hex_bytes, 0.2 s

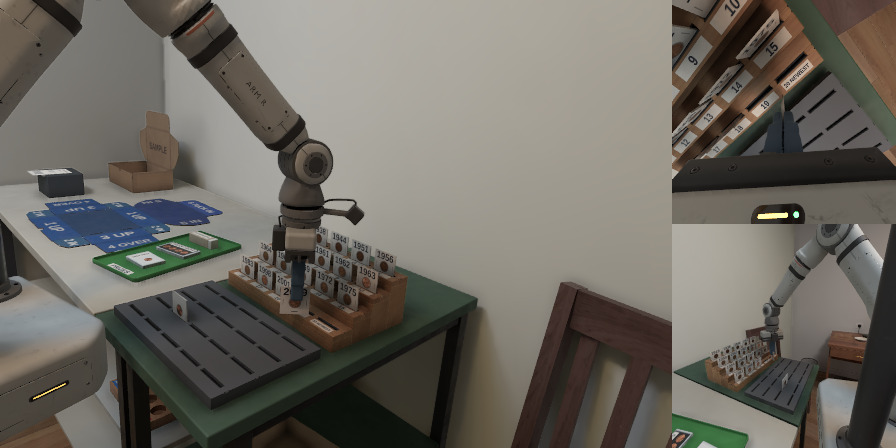R -41 337 722, -1 100 -1, 8 -1 -100, 0. Base. Camera 1238, 2 28 96, 100 -8 0

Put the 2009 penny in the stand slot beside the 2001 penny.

84372D802818807CF8FFF800800800
